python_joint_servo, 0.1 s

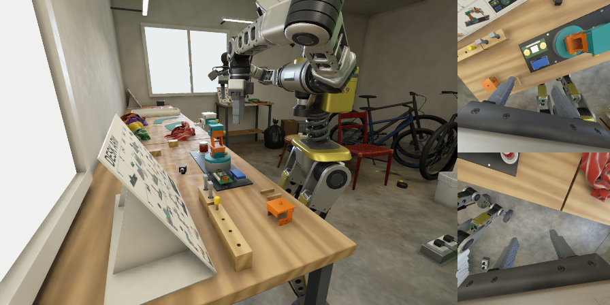R joints 91 86 -69 117 -80 109 -15, 330 -390 267, 0 0 -100, 74 -68 0, 64. L joints 119 51 -105 128 -72 85 57, 328 172 238, 0 0 -100, -29 -96 0, 75. Torso joints 438. Base. Camera 405 864 352, -6 -95 -32, -100 6 -1
right.servo_j([1.584, 1.503, -1.212, 2.035, -1.397, 1.896, -0.267])
right.gripper.move(0.064)
left.servo_j([2.075, 0.898, -1.837, 2.238, -1.248, 1.486, 0.994])
left.gripper.move(0.075)
torso.move(0.438)
base.move(0.000, 0.000, 0.000)

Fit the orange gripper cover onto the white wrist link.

right.servo_j([1.584, 1.503, -1.212, 2.035, -1.398, 1.897, -0.266])
left.servo_j([2.067, 1.131, -1.898, 2.357, -1.337, 1.519, 1.069])
